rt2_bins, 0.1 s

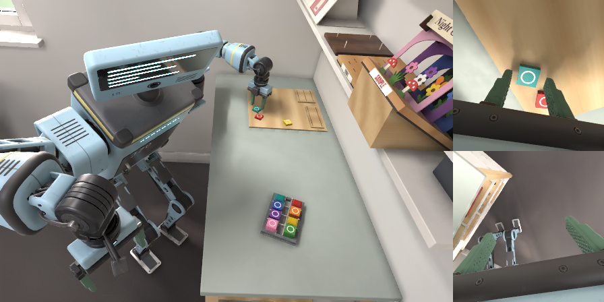R 466 -372 270, 0 0 -100, 0 -100 0, 110. L 198 594 41, 1 0 -100, 100 0 1, 50. Base. Camera 782 -451 856, -42 58 -70, 78 63 5

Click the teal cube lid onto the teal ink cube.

0 128 128 128 128 128 128 0 128 128 124 128 129 129 138 128 128 128
